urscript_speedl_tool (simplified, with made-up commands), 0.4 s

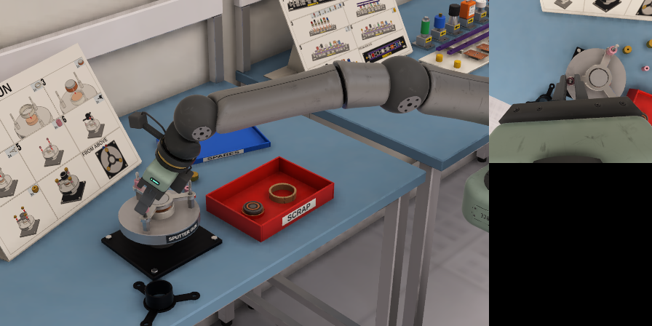R -195 817 1231, -47 86 17, 33 0 94, 15. Base. Camera 1810, -1 51 86, 100 2 0

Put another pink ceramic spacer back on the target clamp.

speedl(in_tool([-0.012, 0.000, 0.023, 0.00, 0.00, 0.00]), a=5)
rq_move(254)
set_base([0.000, 0.000, 0.000])
